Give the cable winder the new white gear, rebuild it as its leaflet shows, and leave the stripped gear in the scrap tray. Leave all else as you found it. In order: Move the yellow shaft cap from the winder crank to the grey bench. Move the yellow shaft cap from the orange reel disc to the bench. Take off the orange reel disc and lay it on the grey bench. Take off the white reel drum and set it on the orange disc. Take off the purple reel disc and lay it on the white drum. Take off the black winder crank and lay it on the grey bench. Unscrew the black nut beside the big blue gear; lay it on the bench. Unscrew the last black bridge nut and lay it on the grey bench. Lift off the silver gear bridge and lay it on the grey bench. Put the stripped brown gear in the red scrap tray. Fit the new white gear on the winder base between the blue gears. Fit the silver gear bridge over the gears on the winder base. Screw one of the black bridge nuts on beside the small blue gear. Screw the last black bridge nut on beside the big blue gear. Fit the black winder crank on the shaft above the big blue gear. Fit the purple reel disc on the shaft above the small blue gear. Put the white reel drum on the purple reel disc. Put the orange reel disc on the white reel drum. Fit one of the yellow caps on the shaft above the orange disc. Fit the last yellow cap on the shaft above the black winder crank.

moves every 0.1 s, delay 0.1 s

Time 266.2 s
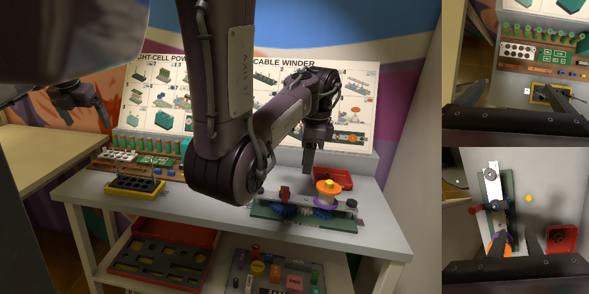C526 R554589403500600499523500597034e504544330 L405571433506594534598500483110e384541328

R481531521
R488525511
R495517503
R499511500
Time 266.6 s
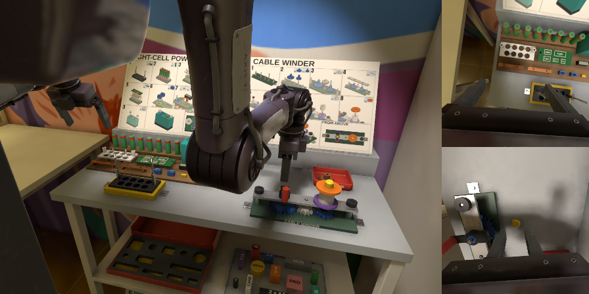C526 R546602414500600499523501597034e503544335 L405571433506594534598500483110e384541328

hold
R500501500
hold
R499500499
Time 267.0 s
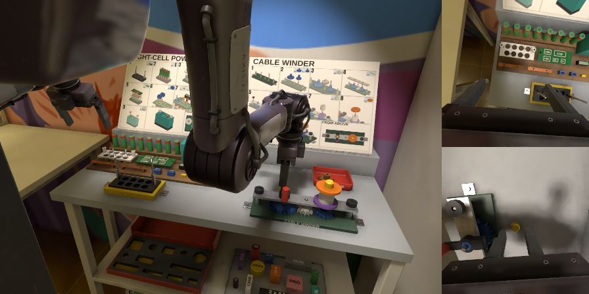C526 R546605414500600500523500597034e502544336 L405571433506594534598500483110e384541328

hold
hold
hold
R500506499
R500513499
